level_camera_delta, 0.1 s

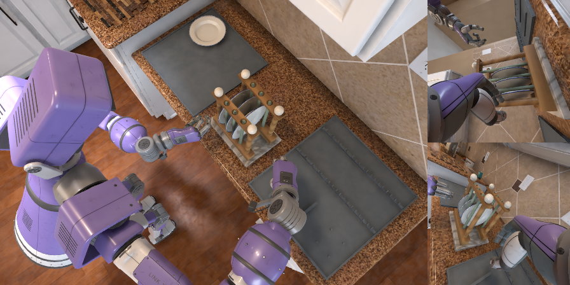R 150 891 203, 3 98 17, 19 -18 97, 33, tips 15 23 124, 23 71 126, 6 71 125, -10 40 66. L -87 966 429, 46 25 85, -86 35 37, 18, tips 15 -30 124, 24 -63 125, 6 -64 125, -10 -41 66. Base. Camera 1118, -5 94 33, 100 5 0

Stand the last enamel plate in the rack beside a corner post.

R500500500500500500501t500500500m500500500r500500500 L462498541487490491501t500500500i500500500m500499500r500500500 B500500500
